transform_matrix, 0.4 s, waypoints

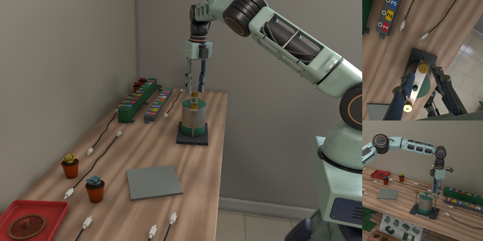R 521 -395 1029, 1 1 -100, -67 -75 -1, 46. Base. Camera 267 733 1391, 24 -88 -40, -96 -28 3
matrix: 0.746 -0.666 0.007 0.521 -0.666 -0.746 0.010 -0.395 -0.001 -0.012 -1.000 1.029; gripper: 0.046
base: 0.000 0.000 0.000

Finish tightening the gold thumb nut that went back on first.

matrix: 0.970 -0.243 -0.003 0.497 -0.243 -0.970 0.005 -0.288 -0.005 -0.004 -1.000 1.046
